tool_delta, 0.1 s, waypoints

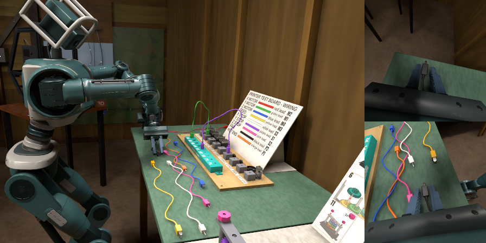R -94 451 1175, 18 70 -69, -97 0 -26, 22. L -203 451 1588, -18 71 69, 97 0 26, 22. Base. Camera 467, 1 25 97, 100 -3 0

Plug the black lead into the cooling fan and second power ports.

R499500501500499500501 L499500501501500500501 B500500500
